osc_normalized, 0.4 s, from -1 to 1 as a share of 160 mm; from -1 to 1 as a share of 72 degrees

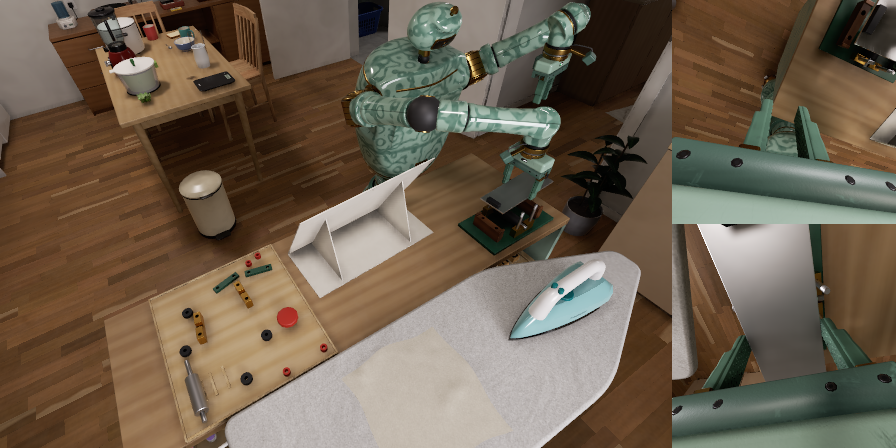R 572 2 150, 0 1 -100, -100 -6 0, 79. L 420 202 302, 0 0 -100, 18 -98 0, 26. Base. Camera 1049 -831 889, -62 31 -72, 50 86 -6

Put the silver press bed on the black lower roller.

[-0.004, 0.002, -0.346, -0.001, 0.001, -0.022, -0.26, -0.016, 0.021, 0.013, -0.001, -0.001, 0.002, 0.52, 0.000, 0.000, 0.000]
